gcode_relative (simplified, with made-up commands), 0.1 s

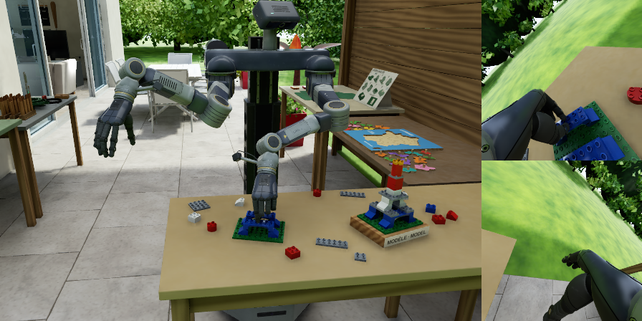R 562 -541 297, 0 0 -100, 91 -41 0, 96, tips 15 -12 123, 21 106 124, 4 106 125, -13 107 122, -28 104 102. L 611 -136 66, 4 -1 -100, -96 28 -4, 0, tips 15 -37 124, 16 -57 125, 6 -44 74, -10 -40 66, -21 -39 60. Base. Camera 1658 -324 632, -94 12 -33, 12 99 0

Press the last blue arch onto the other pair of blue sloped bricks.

T2 G91 G1 X-0.4 Y-0.3 Z-3.9
T2 M100 (thumb) 0.1 -6.3 -1.3
T2 M100 (index) 1.4 6.5 -1.5
T2 M100 (middle) 1.0 0.0 -1.1
T2 M100 (little) -1.1 0.0 -1.1
